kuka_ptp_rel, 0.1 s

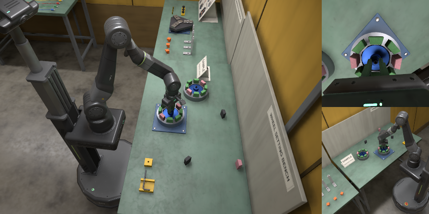R joints -23 31 102 0 46 61, 462 103 944, 0 0 -100, -61 -79 0, 20. Torso joints 478. Base. Camera 508 -704 1949, -8 63 -77, 99 13 0

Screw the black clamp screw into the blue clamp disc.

GRIP(9.4)
